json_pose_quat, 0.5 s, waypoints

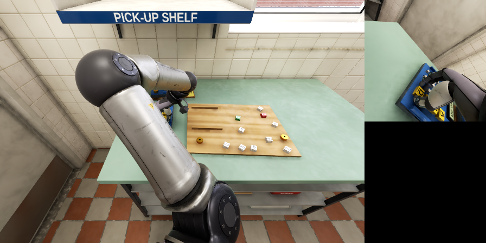R 327 -440 44, 0 0 -100, 95 32 0, 22, tips 13 20 104, 20 54 105, 6 56 105, -8 35 47. Base. Head -67 45. Camera 82 -77 463, 28 -65 -70, -92 -39 0
{"arm": {"position": [0.327, -0.440, 0.044], "rotation": [0.001, -0.584, -0.812, -0.002], "gripper": 0.022, "thumb": [0.013, 0.020, 0.104], "index": [0.020, 0.054, 0.105], "middle": [0.006, 0.056, 0.105], "ring": [-0.008, 0.035, 0.047]}, "base": [0.000, 0.000, 0.000], "head": [-1.168, 0.778]}

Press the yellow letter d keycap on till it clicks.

{"arm": {"position": [0.328, -0.440, 0.061], "rotation": [0.001, -0.583, -0.812, -0.002], "gripper": 0.030, "thumb": [0.013, 0.018, 0.104], "index": [0.020, 0.061, 0.105], "middle": [0.006, 0.061, 0.105], "ring": [-0.008, 0.034, 0.055]}}
